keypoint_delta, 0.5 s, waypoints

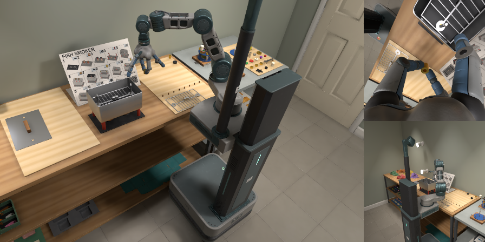R -127 830 1278, 4 100 -1, -50 3 87, 12, tips 0 -14 156, 98 0 156, 0 17 156, -109 0 150. Base. Camera 1063, 6 68 73, 100 -9 0

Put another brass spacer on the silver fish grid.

R436486426501500517502499489t500512494i500500500m500479488r500500500 B500500500
